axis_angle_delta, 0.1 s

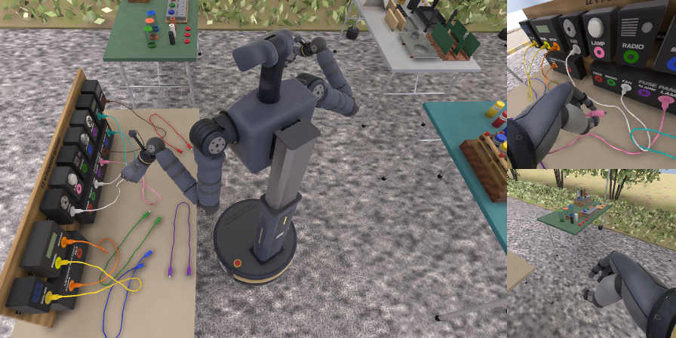R 407 -397 1116, 18 50 -85, 94 -34 0, 13, tips 15 27 124, 16 67 126, 6 43 74, -10 40 66, -22 39 60. L 333 485 944, 39 15 -91, 32 -95 -1, 2, tips 15 -35 124, 17 -59 126, 7 -45 63, -10 -43 56, -22 -42 51. Base. Camera -515 529 2057, 43 -37 -82, -59 -80 6

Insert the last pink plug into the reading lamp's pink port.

right position: 0.0 0.0 0.0; gripper: 1.3; thumb: 0.0 0.0 0.0; index: 0.0 0.0 -0.1; middle: 0.0 0.0 0.0; ring: 0.0 0.0 0.0; little: 0.0 0.0 0.0
left position: -1.4 3.2 1.7; rotation: 0.16 -0.40 0.90 13.3; gripper: 0.0; thumb: 0.2 -1.7 -0.6; index: 0.2 1.7 -0.6; middle: 0.0 0.0 0.0; ring: 0.0 0.0 0.0; little: 0.1 0.1 0.1
base: 0.0 0.0 0.0
